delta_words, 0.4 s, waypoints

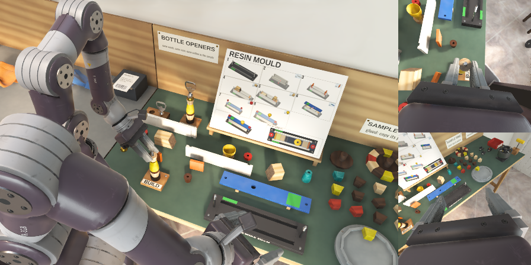R 133 622 293, 68 55 48, 60 -4 -80, 94. L -139 821 664, 60 75 -29, -42 -1 -91, 28. Base. Camera 961, 2 73 68, 100 -2 0

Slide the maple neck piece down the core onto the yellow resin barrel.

R right 0 L down 7 near 1 tipaway 0 close 28
